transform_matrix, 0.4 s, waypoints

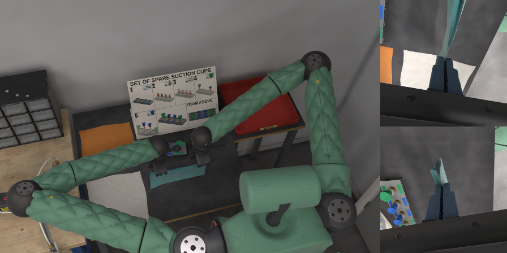R 509 81 1018, 1 0 -100, -100 0 -1, 2. L 510 257 1018, 0 0 -100, -100 0 0, 2. Base. Camera -329 409 2602, 54 -18 -82, -26 -96 4
right matrix: -0.003 -1.000 0.006 0.509 -1.000 0.003 0.002 0.081 -0.002 -0.006 -1.000 1.018; gripper: 0.002
left matrix: -0.001 -1.000 0.001 0.510 -1.000 0.001 0.000 0.257 0.000 -0.001 -1.000 1.018; gripper: 0.002
base: 0.000 0.000 0.000

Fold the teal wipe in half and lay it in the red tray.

right matrix: -0.003 -1.000 0.004 0.509 -1.000 0.003 -0.004 0.081 0.004 -0.004 -1.000 1.038
left matrix: -0.002 -1.000 0.000 0.510 -1.000 0.002 0.002 0.257 -0.002 0.000 -1.000 1.038
